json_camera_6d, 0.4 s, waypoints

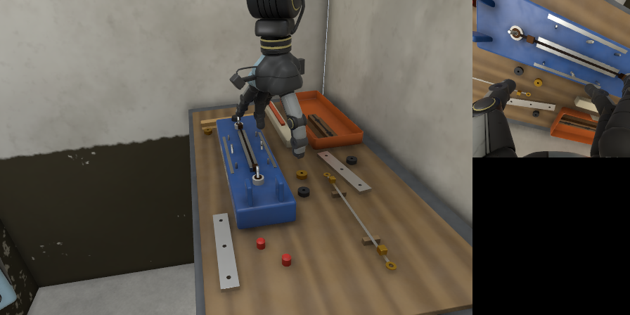R 91 -55 731, 8 86 51, -44 -43 79, 132, tips 0 -80 176, 30 125 157, 0 75 179, -30 124 157. Camera 455, -7 -86 -50
{"arm": {"position": [0.091, -0.055, 0.731], "rotation": [-0.897, 0.285, -0.339, -0.436, -0.432, 0.790], "gripper": 0.132, "thumb": [0.000, -0.080, 0.176], "index": [0.030, 0.125, 0.157], "middle": [0.000, 0.075, 0.179], "ring": [-0.030, 0.124, 0.157]}}

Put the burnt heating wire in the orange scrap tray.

{"arm": {"position": [0.057, -0.055, 0.733], "rotation": [-0.439, 0.485, -0.757, -0.896, -0.168, 0.412], "gripper": 0.105, "thumb": [0.000, -0.068, 0.176], "index": [0.030, 0.125, 0.157], "middle": [0.000, 0.058, 0.178], "ring": [-0.030, 0.124, 0.157]}}
